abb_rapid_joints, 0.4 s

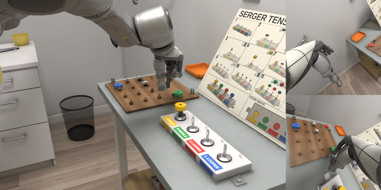R joints 106 70 -111 122 83 -27 28, 619 -160 895, 1 1 -100, 64 77 1, 8, tips 17 34 122, 18 69 123, 7 48 70, -11 46 62. L joints 62 77 -23 123 79 -98 55, 584 339 1087, 0 0 -100, -100 0 0, 104, tips 9 10 133, 25 -112 135, 6 -113 135, -11 -113 131. Torso joints 571. Base. Camera 381 -900 1222, 20 89 -41, 97 -24 -4
T_ROB_R: MoveAbsJ [106.3,70.1,-111.3,121.5,83.0,-26.8,27.6], vmax, fine, tool0;
T_ROB_R: g_MoveTo 8.1;
T_ROB_R: Set_thumb [16.9,33.7,121.9];
T_ROB_R: Set_index [18.1,68.5,123.1];
T_ROB_R: Set_middle [6.9,47.5,69.6];
T_ROB_R: Set_ring [-11.4,45.6,62.2];
T_ROB_L: MoveAbsJ [62.1,77.2,-23.2,123.1,78.6,-98.0,54.9], vmax, fine, tool0;
T_ROB_L: g_MoveTo 103.7;
T_ROB_L: Set_thumb [8.8,10.0,133.1];
T_ROB_L: Set_index [24.9,-112.4,134.9];
T_ROB_L: Set_middle [6.5,-112.6,135.3];
T_ROB_L: Set_ring [-11.3,-113.3,131.3];
Set_torso [570.9];
Set_base [0.0,0.0,0.0];

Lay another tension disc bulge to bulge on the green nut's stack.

T_ROB_R: MoveAbsJ [103.1,80.5,-106.8,114.7,107.2,-32.7,-4.3], vmax, fine, tool0;
T_ROB_R: g_MoveTo 0.0;
T_ROB_R: Set_thumb [16.9,37.3,120.7];
T_ROB_R: Set_index [18.5,64.5,121.7];
T_ROB_R: Set_middle [6.9,47.6,69.6];
T_ROB_R: Set_ring [-10.9,45.2,62.5];
T_ROB_L: MoveAbsJ [62.1,77.2,-23.3,123.1,78.5,-98.0,54.9], vmax, fine, tool0;
Set_base [0.1,-0.1,0.0];
